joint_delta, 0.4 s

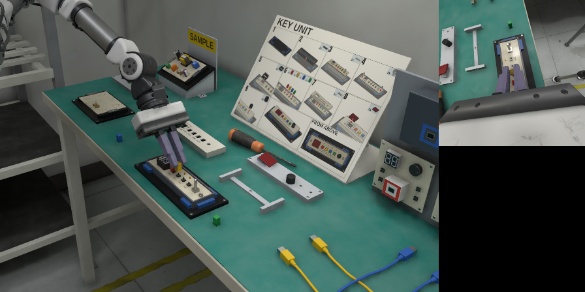R joints -59 101 114 135 72 24 35, 565 -171 61, 0 -70 -72, -100 0 1, 10. Torso joints 640. Base. Camera 101 -936 602, 52 70 -49, 81 -59 2

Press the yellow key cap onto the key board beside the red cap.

R502500504499504498498490 B500500500
